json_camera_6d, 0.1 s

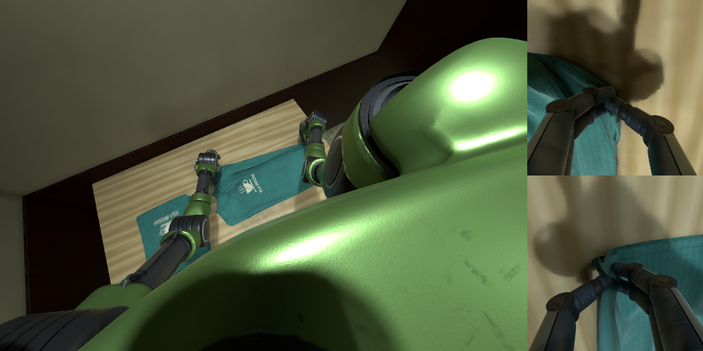R 252 -201 1079, 11 54 84, 46 72 -52, 0, tips 0 -8 144, 12 4 146, -12 5 146. L -269 -46 1027, 1 37 93, -24 -90 36, 0, tips 0 -3 142, 12 -9 145, -12 -14 147. Base. Camera 975, 0 -36 -93
{"right": {"position": [0.252, -0.201, 1.079], "rotation": [0.883, -0.439, 0.167, 0.457, 0.721, -0.521], "gripper": 0.000, "thumb": [0.000, -0.008, 0.144], "index": [0.012, 0.004, 0.146], "middle": [-0.012, 0.005, 0.146]}, "left": {"position": [-0.269, -0.046, 1.027], "rotation": [-0.971, 0.226, -0.084, -0.241, -0.901, 0.360], "gripper": 0.000, "thumb": [0.000, -0.003, 0.142], "index": [0.012, -0.009, 0.145], "middle": [-0.012, -0.014, 0.147]}, "base": [0.000, 0.000, 0.000]}

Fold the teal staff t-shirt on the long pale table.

{"right": {"position": [0.253, -0.201, 1.079], "rotation": [0.883, -0.439, 0.167, 0.457, 0.721, -0.521], "gripper": 0.000, "thumb": [0.000, 0.018, 0.127], "index": [0.012, -0.016, 0.134], "middle": [-0.012, -0.016, 0.134]}, "left": {"position": [-0.268, -0.047, 1.027], "rotation": [-0.970, 0.226, -0.084, -0.241, -0.902, 0.359], "gripper": 0.000, "thumb": [0.000, 0.001, 0.141], "index": [0.012, -0.011, 0.144], "middle": [-0.012, -0.008, 0.144]}, "base": [0.000, 0.000, 0.000]}
